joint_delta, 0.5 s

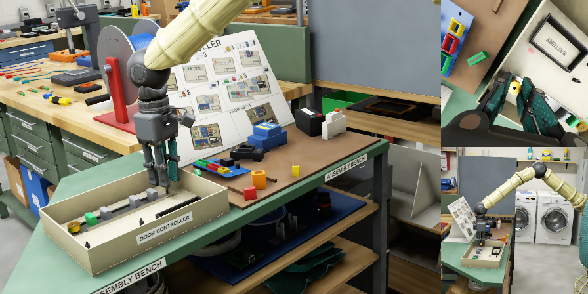R joints 130 -4 22 77 -17 -55 12, 861 16 53, 0 1 -100, -27 96 0, 21. Torso joints 541. Camera -14 570 487, 72 -59 -35, -66 -75 -10

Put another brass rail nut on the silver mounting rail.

R499500499503499505500479
